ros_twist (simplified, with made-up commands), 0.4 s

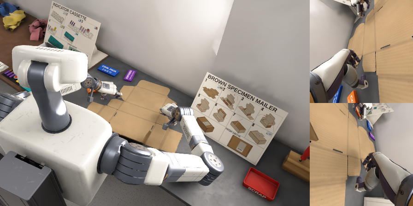R 621 -167 21, 29 -3 -96, 45 89 11, 28, tips 17 17 107, 16 77 108, 6 44 74, -10 40 66, -21 39 59. L 616 176 22, 28 4 -96, -48 87 -10, 27, tips 16 -18 107, 16 -76 107, 6 -44 74, -10 -40 66, -21 -39 60. Base. Camera -289 -400 1134, 64 23 -73, 39 -92 6

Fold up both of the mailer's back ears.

right_twist: {linear: {x: 0.003, y: 0.026, z: -0.062}, angular: {x: 0.01, y: -0.02, z: 0.00}}
right_gripper: {position: 0.028}
right_thumb: {thumb_x: 0.000, thumb_y: 0.000, thumb_z: 0.000}
right_index: {index_x: 0.000, index_y: 0.000, index_z: 0.000}
right_middle: {middle_x: 0.000, middle_y: 0.000, middle_z: 0.000}
right_ring: {ring_x: 0.000, ring_y: 0.000, ring_z: 0.000}
right_little: {little_x: 0.000, little_y: 0.000, little_z: 0.000}
left_twist: {linear: {x: -0.002, y: -0.031, z: -0.069}, angular: {x: -0.02, y: -0.04, z: 0.02}}
left_gripper: {position: 0.027}
left_thumb: {thumb_x: 0.000, thumb_y: 0.000, thumb_z: 0.000}
left_index: {index_x: 0.000, index_y: 0.000, index_z: 0.000}
left_middle: {middle_x: 0.000, middle_y: 0.000, middle_z: 0.000}
left_ring: {ring_x: 0.000, ring_y: 0.000, ring_z: 0.000}
left_little: {little_x: 0.000, little_y: 0.000, little_z: 0.000}
cmd_vel: {linear: {x: 0.000, y: 0.000}, angular: {z: 0.000}}
